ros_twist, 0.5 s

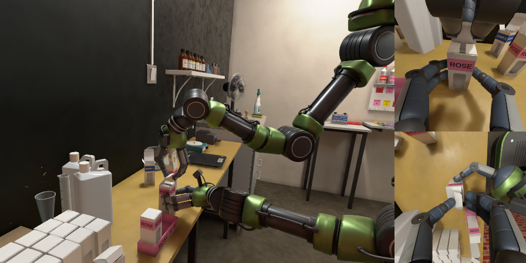R 628 44 133, 1 0 -100, -100 5 -1, 19, tips 0 -17 145, 12 18 146, -12 18 146. L 629 44 51, 97 0 -26, 0 -100 -1, 36, tips 0 27 145, 12 -26 147, -12 -26 147. Base. Camera 347 675 422, 30 -93 -21, -95 -31 5

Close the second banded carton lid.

right_twist: {linear: {x: 0.006, y: -0.001, z: -0.012}, angular: {x: 0.00, y: 0.00, z: 0.00}}
right_gripper: {position: 0.015}
right_thumb: {thumb_x: 0.000, thumb_y: -0.004, thumb_z: 0.001}
right_index: {index_x: 0.000, index_y: 0.002, index_z: 0.001}
right_middle: {middle_x: 0.000, middle_y: 0.002, middle_z: 0.001}
left_twist: {linear: {x: 0.000, y: 0.000, z: 0.000}, angular: {x: 0.00, y: 0.00, z: 0.00}}
left_gripper: {position: 0.021}
left_thumb: {thumb_x: 0.000, thumb_y: 0.000, thumb_z: 0.000}
left_index: {index_x: 0.000, index_y: 0.000, index_z: 0.000}
left_middle: {middle_x: 0.000, middle_y: 0.000, middle_z: 0.000}
cmd_vel: {linear: {x: 0.000, y: 0.000}, angular: {z: 0.000}}
